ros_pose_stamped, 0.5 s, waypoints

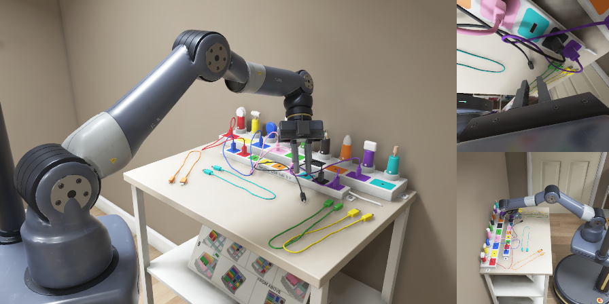R 608 139 77, -16 -54 -83, 96 -29 0, 19. Base. Camera 151 -653 481, 29 88 -37, 95 -31 0
pose: {position: {x: 0.6085, y: 0.1395, z: 0.0769}, orientation: {x: 0.767, y: 0.571, z: -0.234, w: 0.177}}
gripper: {position: 0.0186}
base: {forward: 0.0000, left: 0.0000, turn_left: 0.000}

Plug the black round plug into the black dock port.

pose: {position: {x: 0.6054, y: 0.1269, z: 0.0453}, orientation: {x: 0.769, y: 0.568, z: -0.235, w: 0.175}}
base: {forward: 0.0000, left: 0.0001, turn_left: 0.000}
